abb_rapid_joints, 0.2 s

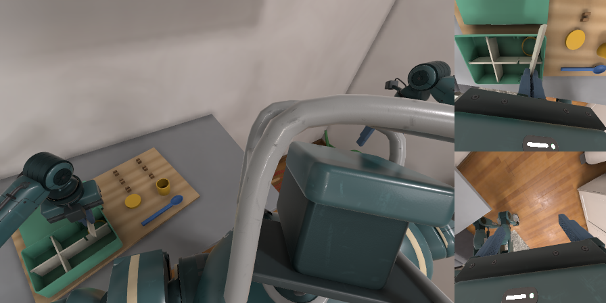R joints 13 120 0 104 122 -96 12, 330 -453 276, 0 0 -100, 0 -100 0, 110. L joints 107 93 -96 128 97 -99 53, 307 380 132, 0 0 -100, 28 -96 0, 3. Torso joints 254. Base. Camera -34 143 725, 64 -22 -74, -24 -97 9
T_ROB_R: MoveAbsJ [12.7,120.0,-0.1,103.6,121.9,-95.7,11.8], vmax, fine, tool0;
T_ROB_R: g_MoveTo 110.0;
T_ROB_L: MoveAbsJ [107.1,92.5,-95.8,128.2,96.6,-99.1,52.5], vmax, fine, tool0;
T_ROB_L: g_MoveTo 2.8;
Set_torso [253.7];
Set_base [0.0,0.0,0.0];

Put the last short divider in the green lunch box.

T_ROB_R: MoveAbsJ [12.7,120.0,0.0,103.6,121.9,-95.6,11.8], vmax, fine, tool0;
T_ROB_L: MoveAbsJ [106.5,98.6,-94.7,131.2,96.1,-100.6,60.2], vmax, fine, tool0;
T_ROB_L: g_MoveTo 0.0;
Set_base [-0.1,0.1,0.0];
